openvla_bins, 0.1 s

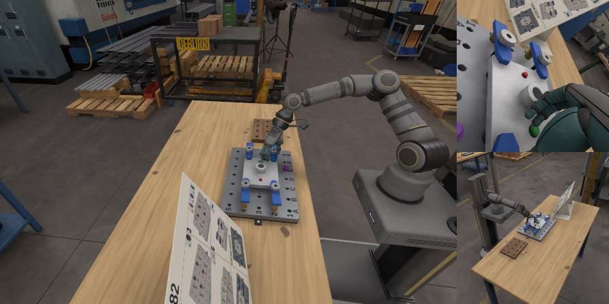R 165 15 875, 1 79 61, -74 42 -53, 53, tips 19 0 104, 20 65 105, 6 66 105. Base. Camera 633, -1 -79 -61

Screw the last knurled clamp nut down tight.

127 123 133 128 128 128 127 128 131 127 128 128 128 128 128 128 128 128 128
